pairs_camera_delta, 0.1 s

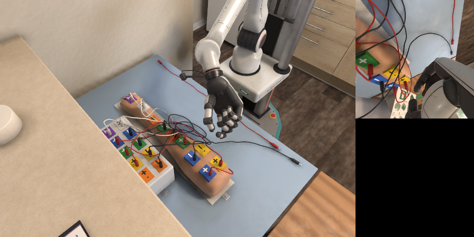R 126 53 791, -19 84 -51, 64 50 58, 8, tips 25 45 155, 25 88 157, 8 62 105, -14 57 94, -30 55 85. Base. Camera 860, -3 -62 -79

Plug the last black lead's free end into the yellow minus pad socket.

position x=+41 y=-1 z=+1 rotation rx=+3.8 ry=-16.1 rz=-0.9 thumb thumb_x=+0 thumb_y=+0 thumb_z=+0 index index_x=+0 index_y=+0 index_z=+0 middle middle_x=+0 middle_y=+0 middle_z=+0 ring ring_x=+0 ring_y=+0 ring_z=-1 little little_x=+0 little_y=+0 little_z=+0 | base forward=+0 left=+0 turn_left=+0.0
